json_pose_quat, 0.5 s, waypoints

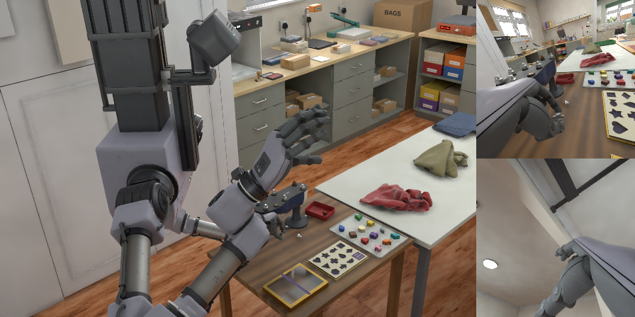R 429 -272 830, 91 40 9, 0 -23 97, 96, tips 15 -12 123, 26 105 124, 5 106 125, -16 106 122, -40 102 103. L 318 394 107, 43 11 -90, -11 -98 -17, 4, tips 15 -34 124, 22 -62 125, 5 -44 67, -12 -41 59, -27 -39 54. Base. Camera 398 -1126 1232, -13 88 -46, 99 11 -7
{"right": {"position": [0.429, -0.272, 0.830], "rotation": [0.338, 0.427, 0.521, 0.657], "gripper": 0.096, "thumb": [0.015, -0.012, 0.123], "index": [0.026, 0.105, 0.124], "middle": [0.005, 0.106, 0.125], "ring": [-0.016, 0.106, 0.122], "little": [-0.040, 0.102, 0.103]}, "left": {"position": [0.318, 0.394, 0.107], "rotation": [0.072, -0.971, 0.073, -0.216], "gripper": 0.004, "thumb": [0.015, -0.034, 0.124], "index": [0.022, -0.062, 0.125], "middle": [0.005, -0.044, 0.067], "ring": [-0.012, -0.041, 0.059], "little": [-0.027, -0.039, 0.054]}, "base": [0.000, 0.000, 0.000]}

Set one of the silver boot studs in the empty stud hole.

{"right": {"rotation": [0.338, 0.428, 0.520, 0.658]}, "left": {"position": [0.329, 0.436, 0.192], "rotation": [0.177, -0.969, 0.148, 0.082], "gripper": 0.000, "thumb": [0.016, -0.044, 0.121], "index": [0.021, -0.052, 0.122], "middle": [0.005, -0.045, 0.063], "ring": [-0.012, -0.043, 0.056], "little": [-0.028, -0.040, 0.051]}}
